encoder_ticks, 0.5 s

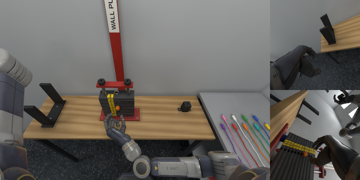R joints 42 29 -130 99 -89 -53 32, 395 94 910, 100 4 3, -5 97 25, 36, tips 15 21 124, 24 72 125, 6 72 125, -10 40 66, -21 39 60. L joints 31 99 96 113 -63 -98 -117, 207 548 977, 0 1 -100, -89 -45 -1, 45, tips 15 -17 125, 23 -77 126, 6 -77 125, -10 -40 66, -21 -39 60. Torso joints 560. Base. Head 0 48. Camera 112 2 1420, 67 0 -74, 0 -100 0
2527,2382,569,3170,1034,1446,2413,36,15,21,124,24,72,125,6,72,125,-10,40,66,-21,39,60,2398,3180,3136,3336,1334,934,721,45,15,-17,125,23,-77,126,6,-77,125,-10,-40,66,-21,-39,60,560,0,0,2048,2048,2590

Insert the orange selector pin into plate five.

2547,2370,497,3232,1051,1394,2338,35,15,22,124,24,72,125,6,71,125,-10,40,66,-21,39,60,2398,3179,3138,3336,1335,935,721,45,15,-17,125,23,-77,126,6,-76,125,-10,-40,65,-21,-39,60,561,0,0,2048,2049,2591
